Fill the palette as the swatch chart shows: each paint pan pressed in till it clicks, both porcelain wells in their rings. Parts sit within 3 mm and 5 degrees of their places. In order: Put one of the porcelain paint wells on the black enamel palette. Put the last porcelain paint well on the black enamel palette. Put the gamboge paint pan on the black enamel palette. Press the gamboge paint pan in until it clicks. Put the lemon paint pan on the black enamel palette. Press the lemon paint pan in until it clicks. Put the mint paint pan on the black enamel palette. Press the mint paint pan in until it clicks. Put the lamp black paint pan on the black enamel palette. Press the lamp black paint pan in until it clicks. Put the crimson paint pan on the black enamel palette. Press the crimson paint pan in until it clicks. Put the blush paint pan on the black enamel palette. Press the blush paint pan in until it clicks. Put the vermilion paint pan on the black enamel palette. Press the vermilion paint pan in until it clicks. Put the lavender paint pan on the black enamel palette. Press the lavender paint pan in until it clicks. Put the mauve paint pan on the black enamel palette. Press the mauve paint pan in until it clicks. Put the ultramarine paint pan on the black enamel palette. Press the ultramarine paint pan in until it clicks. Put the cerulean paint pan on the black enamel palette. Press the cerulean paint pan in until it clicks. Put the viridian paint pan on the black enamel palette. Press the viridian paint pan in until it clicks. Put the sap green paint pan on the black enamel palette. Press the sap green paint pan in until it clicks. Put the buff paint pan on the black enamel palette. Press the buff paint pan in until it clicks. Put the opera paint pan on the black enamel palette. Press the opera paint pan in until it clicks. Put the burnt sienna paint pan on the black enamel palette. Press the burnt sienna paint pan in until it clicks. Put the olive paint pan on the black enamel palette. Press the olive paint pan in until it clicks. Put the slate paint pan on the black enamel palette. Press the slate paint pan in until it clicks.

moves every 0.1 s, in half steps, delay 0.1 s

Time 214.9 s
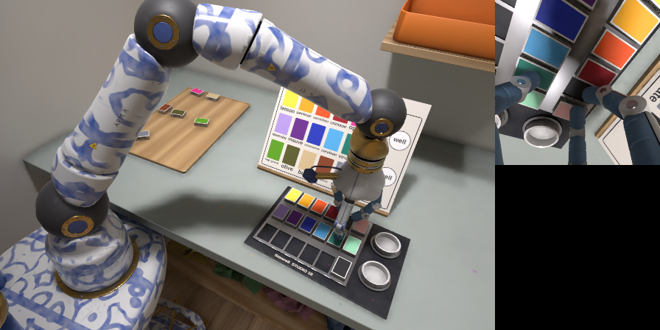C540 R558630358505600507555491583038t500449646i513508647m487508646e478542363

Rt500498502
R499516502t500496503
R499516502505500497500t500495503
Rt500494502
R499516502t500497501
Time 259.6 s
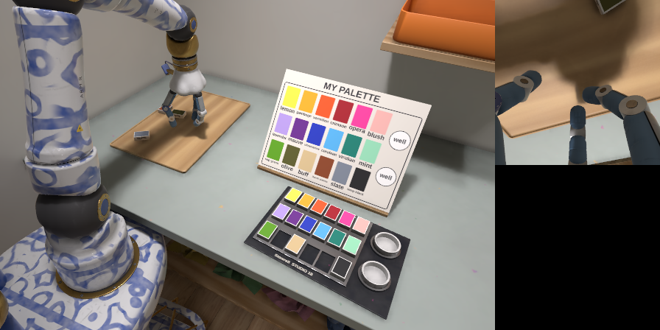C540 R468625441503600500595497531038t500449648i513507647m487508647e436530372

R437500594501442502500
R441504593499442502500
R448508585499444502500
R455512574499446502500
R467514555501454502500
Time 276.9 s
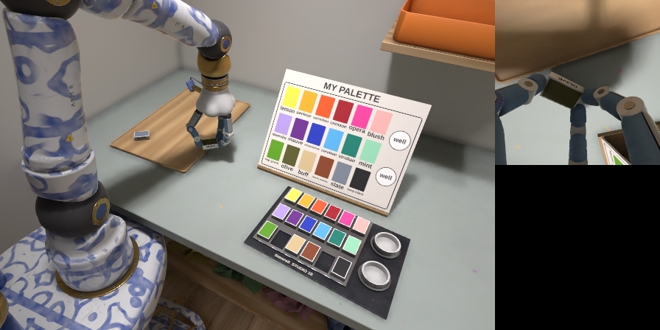C540 R491626411500600501595500531031t500455647i511507647m489507647e440527357

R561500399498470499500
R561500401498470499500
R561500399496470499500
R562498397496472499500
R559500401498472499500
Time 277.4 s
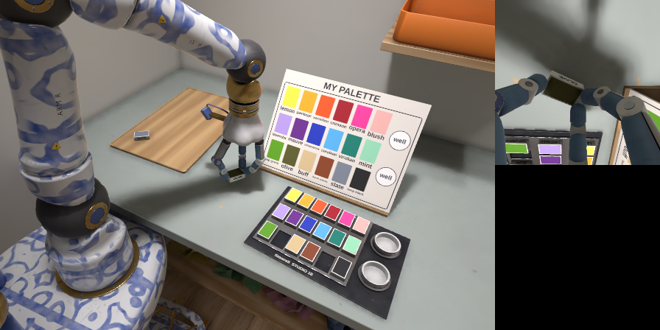C540 R507626384500600501583500556024t500460646i509504646m490504646e442526352

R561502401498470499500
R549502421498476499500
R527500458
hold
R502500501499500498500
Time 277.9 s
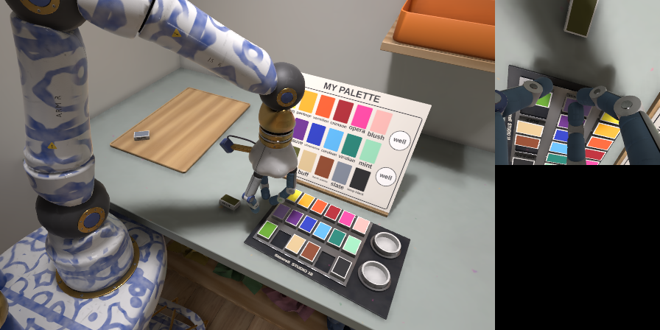C540 R517626366499600501571500570022t500462646i509503645m491503646e446527353

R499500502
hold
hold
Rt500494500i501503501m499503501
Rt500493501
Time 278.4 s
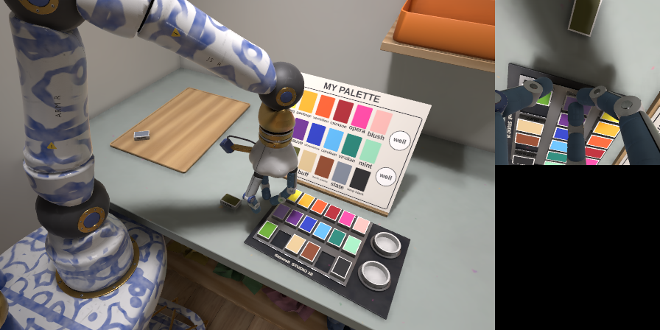C540 R517626366500600501571500570022t500462646i509503645m491503646e445527353

Rt500493501
Rt500493501
Rt500493500
Rt500494500
Rt500495499
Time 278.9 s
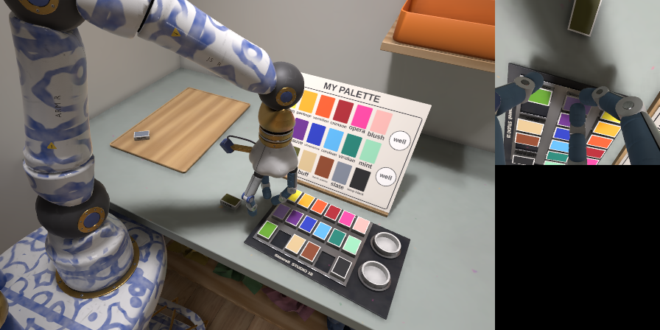C540 R517626366500600501571500570033t500450647i510505646m490506646e446527353

hold
Rt500498500
Rt500499500
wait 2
R494498500500520500500
R489498503500540500500
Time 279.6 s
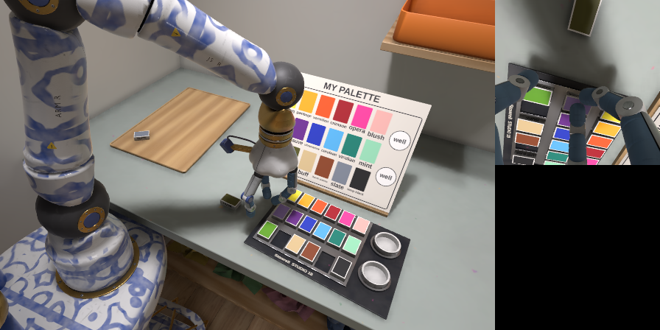C540 R517626366500600501572500570035t500446646i510505646m490506646e446527353

R480498504500556500500
R475498505500566500500
R471498506502568501500
R469500505502568501500
R467502507500568500500
